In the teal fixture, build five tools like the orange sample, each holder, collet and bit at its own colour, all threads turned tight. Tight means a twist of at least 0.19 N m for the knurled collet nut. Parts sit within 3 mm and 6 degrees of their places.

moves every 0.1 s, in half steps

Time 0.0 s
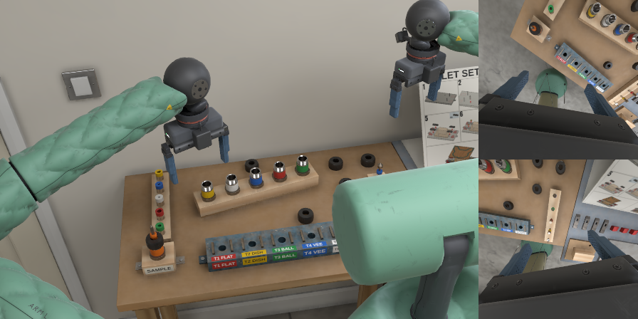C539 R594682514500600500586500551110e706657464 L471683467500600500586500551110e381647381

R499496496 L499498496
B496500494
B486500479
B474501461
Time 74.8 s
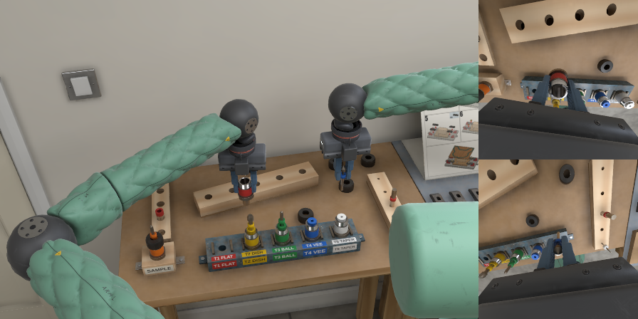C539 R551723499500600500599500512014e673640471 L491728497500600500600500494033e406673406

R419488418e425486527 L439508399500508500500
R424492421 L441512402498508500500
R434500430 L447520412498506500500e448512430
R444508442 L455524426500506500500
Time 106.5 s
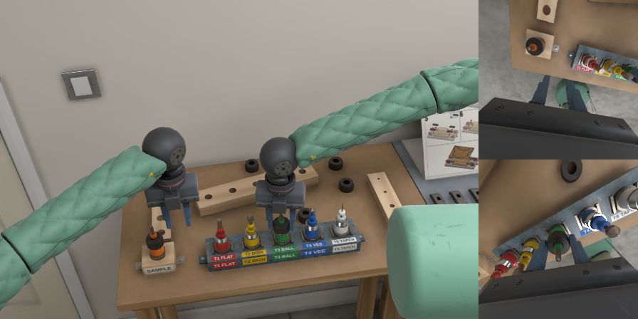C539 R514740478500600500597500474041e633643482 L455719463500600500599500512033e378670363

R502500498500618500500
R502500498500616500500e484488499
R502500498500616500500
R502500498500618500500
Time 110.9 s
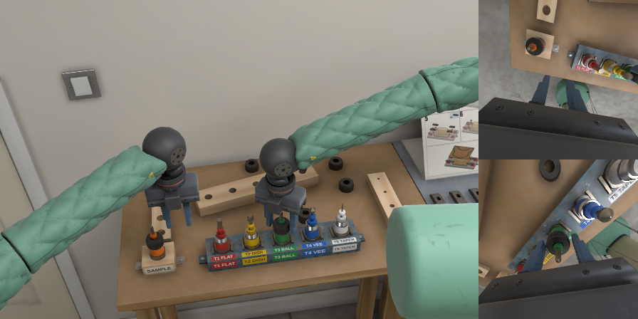C539 R514741478500600501593500463051e632642482 L455719463500600500599500512033e378670363

R502498500500382500500
R504498499500382500500e499526506
R504498499500382500500
R502496498500382500500e495522505
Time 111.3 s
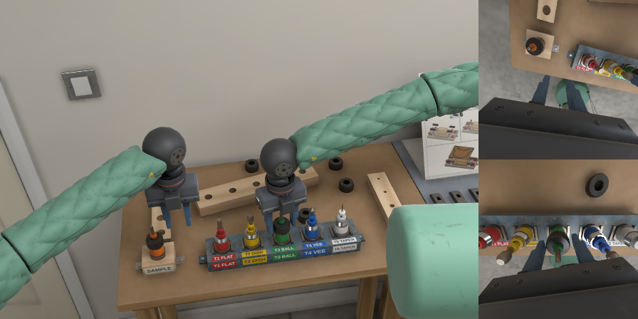C539 R514741478500600500590500544051e634645483 L455719463500600500599500512033e378670363

R502498498500380498500
R502498498500384498500e493522505
R502498500500410500500
R502496500500436500500
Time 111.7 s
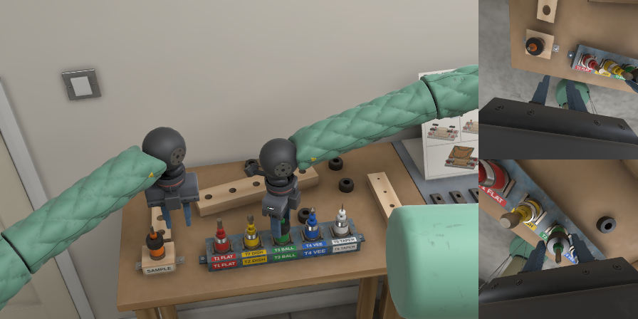C539 R514741478500600500538499592051e634648483 L455719463500600500599500512033e378670363

R504496497500468500500
R502496498500488500500
hold
R502498500500500500460
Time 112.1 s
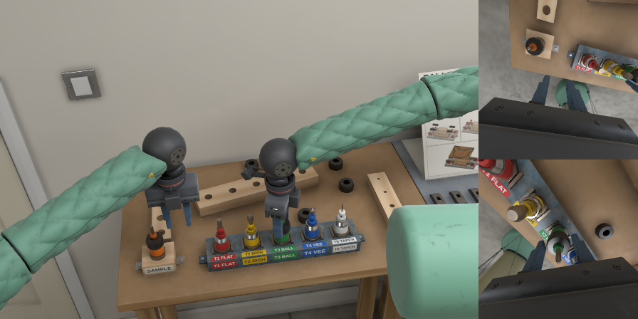C539 R514741478501600500529499596051e634649483 L455719463500600500599500512033e378670363

R504498499500500500460
R504498499500500500460
R504498497500500500490
R504498497500500500490
R502498498500500500490
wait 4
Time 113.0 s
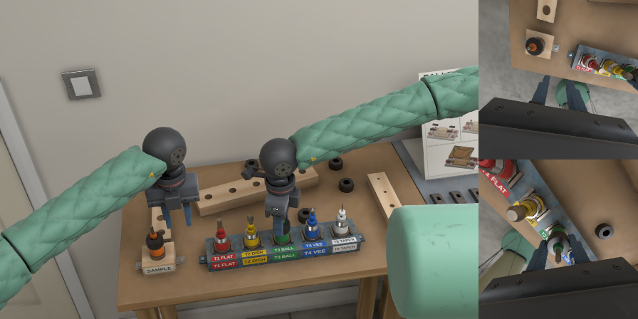C539 R514741478501600500529500596041e634649483 L455719463500600500599500512033e378670363

R504498497500548500500e492500501
R504498497500594500500
R502498498500616502500e490492500
R502498498500616502500
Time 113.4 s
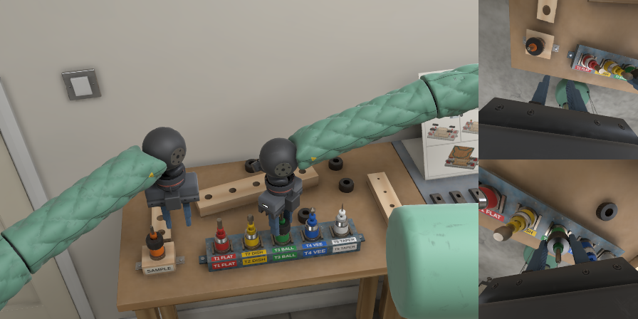C539 R514741478501600500573499569041e634647483 L455719463500600500599500512033e378670363

R502498498500618500500e488492500
R502498498500620500500
R502498498500618500500e488492500
R502498498502616502500
